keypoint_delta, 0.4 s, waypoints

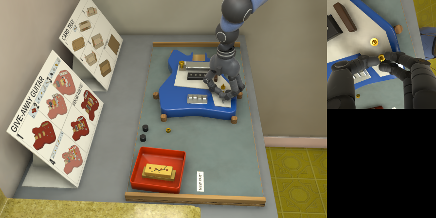R 183 851 1012, 1 100 0, 83 -1 -55, 3, tips 0 -16 158, 15 14 160, -15 4 157. Base. Camera 911, -3 67 74, 100 5 0

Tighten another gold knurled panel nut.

R500500500504501498496501501t500508495i500491495m500499500 B500500500
